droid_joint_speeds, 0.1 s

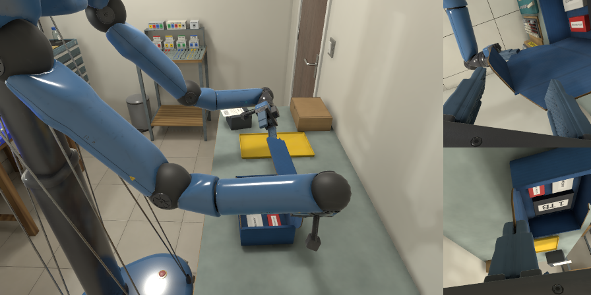R joints 9 35 66 35 -104 -90, 632 -173 186, -1 57 -82, -100 1 1, 2. L joints 19 31 53 77 -109 -38, 576 173 223, -2 -98 -17, 48 14 -86, 70. Torso joints 816. Base. Camera 455 -711 745, -4 83 -55, 100 3 -3

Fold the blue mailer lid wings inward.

[0.00, 0.00, 0.00, 0.00, 0.00, 0.00, 1.00, -0.02, -0.07, 0.56, -0.43, 0.01, -0.74, 0.26, 0.000, 0.000, 0.000, 0.00]
